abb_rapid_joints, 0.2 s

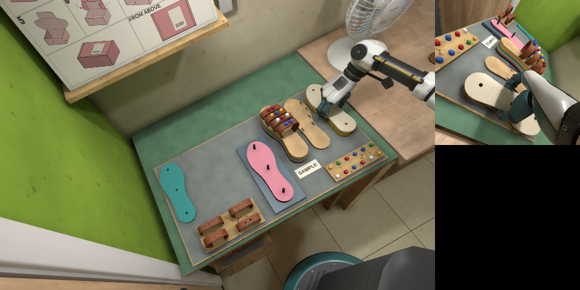R joints 12 60 63 95 -82 -82, 372 -561 47, 0 1 -100, 57 82 1, 54, tips 15 11 124, 24 79 126, 7 81 125, -10 42 57, -22 41 52. Torso joints 451. Base. Camera 332 61 896, 36 -34 -87, -86 -48 -17
MoveAbsJ [12.5,59.7,63.1,94.7,-81.6,-81.7], vmax, fine, tool0;
g_MoveTo 53.7;
Set_thumb [15.0,10.9,124.2];
Set_index [23.7,78.6,125.6];
Set_middle [6.7,80.6,125.5];
Set_ring [-9.9,41.6,56.9];
Set_little [-21.6,40.7,51.6];
Set_torso [450.6];
Set_base [0.0,0.0,0.0];

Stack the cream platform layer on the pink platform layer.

MoveAbsJ [9.5,63.6,68.7,98.7,-80.3,-77.5], vmax, fine, tool0;
g_MoveTo 39.0;
Set_thumb [15.6,21.5,123.8];
Set_index [23.3,72.6,125.1];
Set_middle [6.5,75.6,124.5];
Set_ring [-9.9,41.8,56.6];
Set_little [-21.5,41.5,51.0];
